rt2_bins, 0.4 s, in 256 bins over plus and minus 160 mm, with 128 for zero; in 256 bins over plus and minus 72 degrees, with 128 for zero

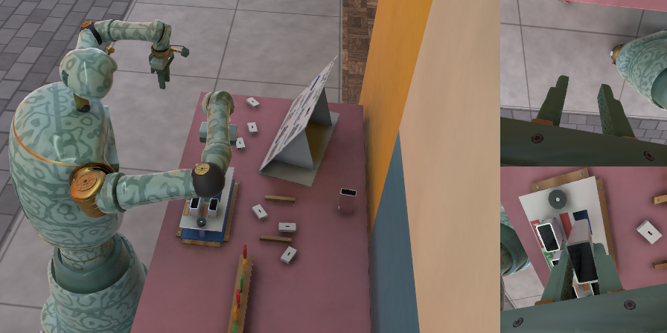R 477 -75 1004, 0 1 -100, 91 -41 -1, 25. L 385 377 990, -1 1 -100, -52 -86 0, 36. Base. Camera 185 -1325 2244, 21 67 -71, 96 -29 1

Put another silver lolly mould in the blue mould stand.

0 127 128 115 128 128 128 255 128 128 128 128 128 128 172 128 128 128
